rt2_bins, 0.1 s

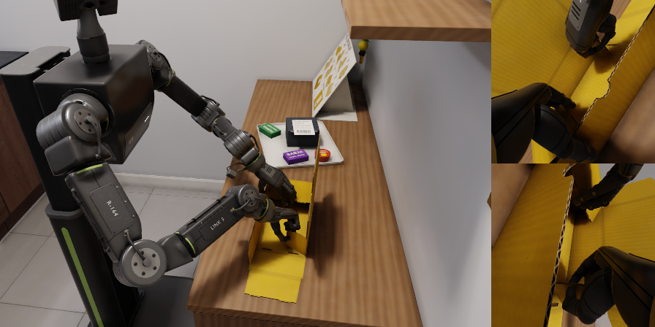R 538 -86 32, 44 -32 -84, 62 79 2, 0, tips 14 30 91, 16 41 92, 5 38 52, -8 36 47, -18 35 43. L 479 62 50, 11 14 -98, -93 35 -5, 71, tips 14 -2 105, 17 -78 107, 5 -93 104, -10 -98 98, -24 -87 86. Base. Camera 526 -858 801, -12 82 -56, 99 13 -2

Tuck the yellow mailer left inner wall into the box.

0 128 128 127 128 128 128 255 128 128 128 128 128 128 128 128 128 128 128 128 128 128 128 128 128 129 127 128 127 31 127 128 128 128 127 127 127 131 128 128 132 129 128 130 129 128 128 128
